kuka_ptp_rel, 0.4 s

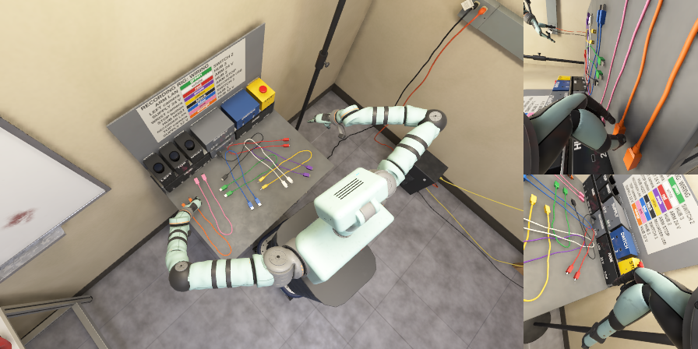R joints 113 105 -118 131 79 -42 31, 431 -331 200, 15 -21 -97, 82 57 0, 61, tips 13 -11 103, 13 89 104, 5 37 63. L joints 69 78 -102 89 -3 22 20, 523 342 18, 57 3 -82, -6 100 0, 12, tips 13 -22 104, 12 -57 105, 5 -36 62. Torso joints 265. Base. Camera 108 336 1304, 24 -25 -94, -61 -79 6

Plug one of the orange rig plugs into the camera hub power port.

R: PTP_REL {A1 0.00, A2 -0.05, A3 0.00, A4 -0.03, A5 -0.01, A6 0.00, A7 0.03}
R: GRIP(60.5)
L: PTP_REL {A1 -1.12, A2 -0.67, A3 0.74, A4 -0.76, A5 0.31, A6 0.01, A7 -0.76}
L: GRIP(9.7)
L: SET_thumb({thumb_x -0.4, thumb_y -2.1, thumb_z -0.1})
L: SET_index({index_x 1.2, index_y 2.6, index_z 0.1})
